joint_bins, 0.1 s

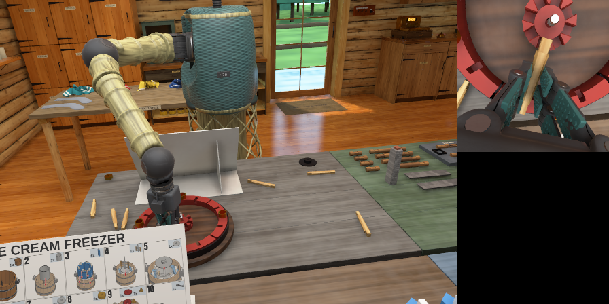R joints 99 27 48 69 -64 -61 53, 904 -241 78, -5 1 -100, 37 93 -1, 15. Torso joints 746. Base. Camera 1705 -115 696, -90 7 -43, 10 99 -5

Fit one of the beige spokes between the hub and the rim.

128 129 128 128 128 129 127 23 128 128 128 128
